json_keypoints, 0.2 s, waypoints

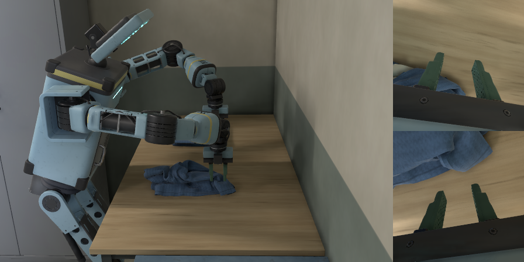R 540 -129 88, -1 0 -100, 100 -3 -1, 40. L 534 160 168, 0 -2 -100, 100 -3 0, 44. Base. Camera 529 -1630 831, -4 94 -34, 100 3 -3
{"right": {"points": [540.7, -129.5, 208.1, 510.1, -128.6, 88.3, 569.7, -130.1, 87.8]}, "left": {"points": [533.4, 162.2, 288.3, 565.9, 159.3, 168.5, 501.7, 161.1, 168.2]}, "base": [0.0, 0.0, 0.000]}

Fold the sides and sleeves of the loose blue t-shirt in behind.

{"right": {"points": [542.3, -127.7, 204.1, 512.0, -126.6, 84.2, 571.7, -128.1, 83.9]}, "left": {"points": [533.2, 162.2, 288.6, 566.0, 159.3, 168.7, 501.3, 161.1, 168.5]}, "base": [-0.2, 0.1, 0.000]}
